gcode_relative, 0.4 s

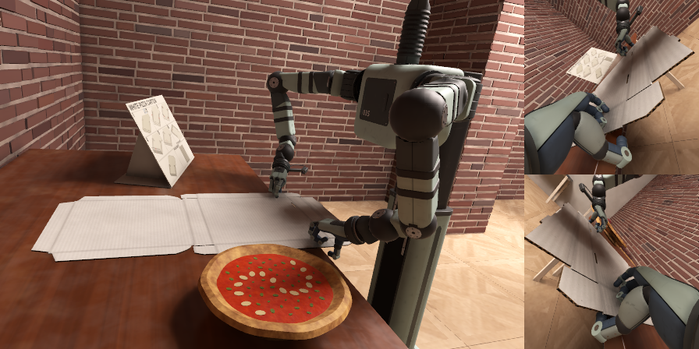R 333 -162 792, 17 33 -93, 46 81 37, 32, tips 13 9 91, 13 70 91, 5 36 63, -9 33 56. L 332 169 790, 19 -32 -93, -46 80 -37, 31, tips 13 -9 91, 13 -70 91, 5 -37 63, -9 -34 55. Base. Camera 745 879 1207, -30 -91 -29, -95 29 10

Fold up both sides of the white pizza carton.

T1 G91 G1 X-0.5 Y8.3 Z3.1 A-7.9 B4.6 C-0.2 S31.9
T2 G91 G1 X0.6 Y-8.1 Z3.2 A7.7 B4.5 C0.3 S31.2
